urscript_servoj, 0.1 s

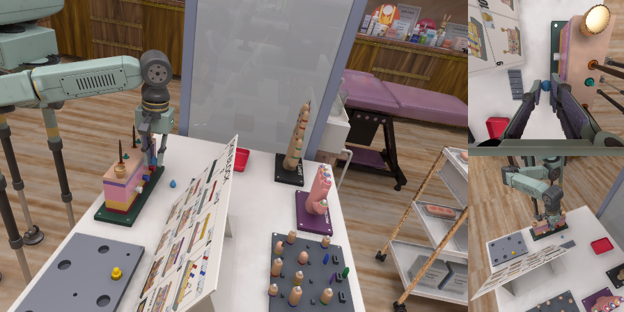R joints 71 110 -75 97 -68 102 116, 685 -153 139, -1 0 -100, -100 -9 1, 17. Torso joints 553. Camera 986 -801 622, -12 84 -53, 96 23 14
servoj([1.2352, 1.9168, -1.3156, 1.6922, -1.1841, 1.7722, 2.0254])
rq_move(219)
set_torso([0.553])

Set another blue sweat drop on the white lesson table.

servoj([1.2012, 1.8556, -1.3921, 1.7146, -1.2612, 1.6975, 2.0444])
rq_move(227)
